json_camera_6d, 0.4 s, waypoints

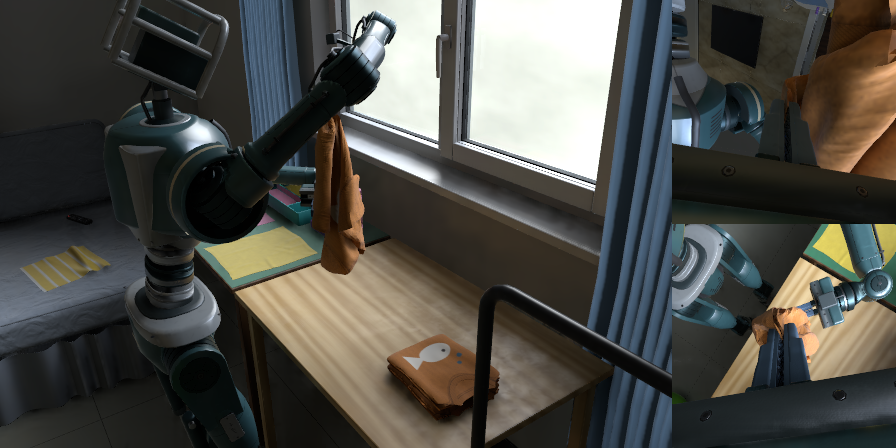R -4 -269 1399, -47 73 50, 24 -43 87, 3. L -50 -31 1520, -12 47 -87, 99 2 -13, 3. Base. Camera 1674, -5 -90 -42
{"right": {"position": [-0.004, -0.269, 1.399], "rotation": [-0.852, -0.524, -0.025, 0.241, -0.434, 0.868], "gripper": 0.003}, "left": {"position": [-0.050, -0.031, 1.520], "rotation": [0.048, 0.881, 0.470, 0.992, 0.015, -0.129], "gripper": 0.003}, "base": [0.000, 0.000, 0.000]}

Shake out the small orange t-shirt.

{"right": {"position": [-0.004, -0.269, 1.399], "rotation": [-0.851, -0.524, -0.026, 0.241, -0.433, 0.869], "gripper": 0.000}, "left": {"position": [-0.050, -0.031, 1.520], "rotation": [0.049, 0.883, 0.467, 0.992, 0.014, -0.129], "gripper": 0.000}, "base": [0.000, 0.000, 0.000]}
